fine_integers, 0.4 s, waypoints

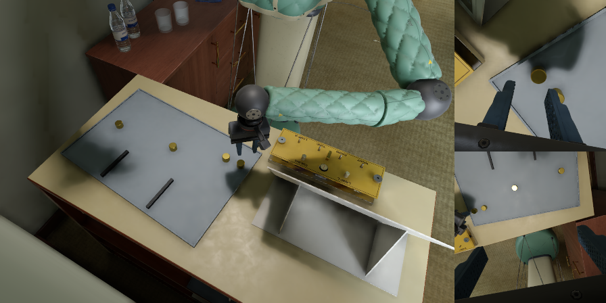R 736 -80 1364, 0 0 -100, 0 -100 0, 110. L 702 236 922, 0 0 -100, 68 -73 0, 37. Camera 1184 457 1660, -49 -30 -82, -53 85 1
73640,-8035,136435,31390,-4,-33,11000,70158,23600,92165,-29240,-11455,51,3749

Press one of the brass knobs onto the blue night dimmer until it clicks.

73591,-8020,136453,31389,-1,-27,11000,70915,22267,90509,-29172,-11699,42,3749
